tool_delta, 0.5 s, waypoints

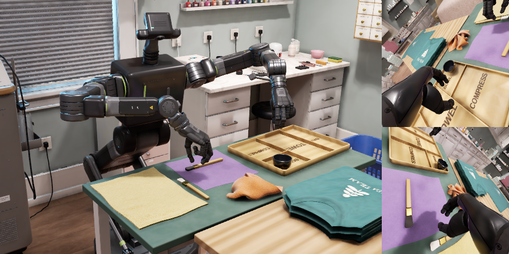R 31 662 1492, -1 100 0, 100 1 -8, 22, tips 15 28 124, 23 65 126, 7 65 126, -10 40 66, -21 39 60. L 343 608 1728, 0 100 0, -11 0 99, 43, tips 15 -18 124, 23 -76 125, 6 -76 125, -10 -40 66, -21 -39 60. Base. Camera 738, 0 34 94, 100 -1 0

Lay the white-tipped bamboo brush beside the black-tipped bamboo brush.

R422487542499500423499t500499500i500500500m500500500r500500500l501501499 L500500500500500500501t500500500i500500500m500500500r500500500l500500500 B500500500
